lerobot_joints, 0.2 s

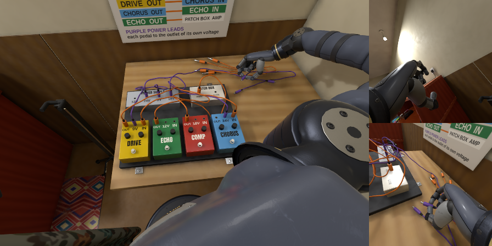R joints 92 101 -113 82 -39 55 134, 379 -546 50, -8 43 -90, 98 21 1, 0, tips 18 35 106, 19 55 108, 7 45 63, -10 42 56, -22 42 51. L joints -1 65 -13 139 153 49 -98, 520 285 228, 86 0 -50, -50 0 -86, 33, tips 15 -13 110, 15 -80 110, 7 -43 74, -10 -40 66, -21 -39 60. Torso joints 655. Base. Head -36 58. Camera 105 -40 531, 43 -31 -85, -59 -81 0
{"right_j1.pos": 92.1, "right_j2.pos": 100.6, "right_j3.pos": -112.7, "right_j4.pos": 82.2, "right_j5.pos": -39.2, "right_j6.pos": 55.3, "right_j7.pos": 134.3, "right_grip.pos": 0, "right_thumb_x.pos": 17.8, "right_thumb_y.pos": 35.2, "right_thumb_z.pos": 106.2, "right_index_x.pos": 19.1, "right_index_y.pos": 54.8, "right_index_z.pos": 108.5, "right_middle_x.pos": 6.6, "right_middle_y.pos": 45.3, "right_middle_z.pos": 62.6, "right_ring_x.pos": -10.1, "right_ring_y.pos": 41.6, "right_ring_z.pos": 56.3, "right_little_x.pos": -21.8, "right_little_y.pos": 41.5, "right_little_z.pos": 50.7, "left_j1.pos": -1.1, "left_j2.pos": 64.6, "left_j3.pos": -13.0, "left_j4.pos": 139.2, "left_j5.pos": 152.8, "left_j6.pos": 48.9, "left_j7.pos": -97.8, "left_grip.pos": 35, "left_thumb_x.pos": 14.9, "left_thumb_y.pos": -13.2, "left_thumb_z.pos": 109.7, "left_index_x.pos": 15.2, "left_index_y.pos": -80.1, "left_index_z.pos": 110.4, "left_middle_x.pos": 6.6, "left_middle_y.pos": -43.1, "left_middle_z.pos": 74.0, "left_ring_x.pos": -9.9, "left_ring_y.pos": -40.3, "left_ring_z.pos": 66.2, "left_little_x.pos": -21.5, "left_little_y.pos": -38.9, "left_little_z.pos": 59.7, "t1.pos": 654.6, "forward.pos": 0.0, "left.pos": 0.0, "turn_left.pos": 0.0, "pan.pos": -36.1, "tilt.pos": 58.2}

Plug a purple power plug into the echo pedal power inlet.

{"right_j1.pos": 94.3, "right_j2.pos": 102.4, "right_j3.pos": -107.5, "right_j4.pos": 82.9, "right_j5.pos": -44.1, "right_j6.pos": 60.8, "right_j7.pos": 140.1, "right_grip.pos": 0, "right_thumb_x.pos": 18.9, "right_thumb_y.pos": 44.5, "right_thumb_z.pos": 101.8, "right_index_x.pos": 20.7, "right_index_y.pos": 45.0, "right_index_z.pos": 102.9, "right_middle_x.pos": 6.6, "right_middle_y.pos": 45.3, "right_middle_z.pos": 62.4, "right_ring_x.pos": -10.2, "right_ring_y.pos": 42.6, "right_ring_z.pos": 56.0, "right_little_x.pos": -21.4, "right_little_y.pos": 41.5, "right_little_z.pos": 50.3, "left_j1.pos": -1.4, "left_j2.pos": 64.4, "left_j3.pos": -12.9, "left_j4.pos": 139.1, "left_j5.pos": 152.4, "left_j6.pos": 48.7, "left_j7.pos": -97.6, "left_grip.pos": 35, "left_thumb_x.pos": 15.0, "left_thumb_y.pos": -13.3, "left_thumb_z.pos": 109.8, "left_index_x.pos": 14.7, "left_index_y.pos": -80.7, "left_index_z.pos": 110.2, "left_middle_x.pos": 6.6, "left_middle_y.pos": -43.1, "left_middle_z.pos": 74.1, "left_ring_x.pos": -10.0, "left_ring_y.pos": -40.2, "left_ring_z.pos": 65.7, "left_little_x.pos": -21.4, "left_little_y.pos": -39.1, "left_little_z.pos": 59.8, "t1.pos": 656.2, "forward.pos": 0.0, "left.pos": 0.0, "turn_left.pos": 0.0, "pan.pos": -36.0, "tilt.pos": 58.1}
